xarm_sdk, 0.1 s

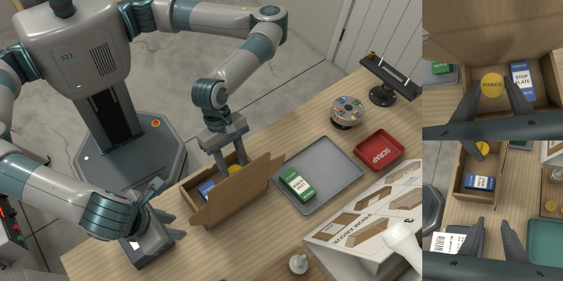R 760 -29 168, -2 39 -92, 100 5 0, 36. L 688 193 95, 42 2 -91, 6 -100 0, 48. Base. Camera 1053 -73 983, -47 25 -85, 52 85 -4
right.set_servo_cartesian([760.3, -29.4, 168.0, -179.8, -23.1, 92.5])
right.set_gripper_position(236)
left.set_servo_cartesian([687.8, 192.6, 95.1, -179.9, -25.0, 3.1])
left.set_gripper_position(319)
base.move(0.0, 0.0, 0.0)

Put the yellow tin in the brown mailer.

right.set_servo_cartesian([760.5, -29.3, 167.8, -179.8, -23.0, 92.5])
left.set_servo_cartesian([690.0, 193.2, 51.3, -180.1, -25.1, 3.2])
left.set_gripper_position(253)
base.move(-0.1, 0.1, 0.0)
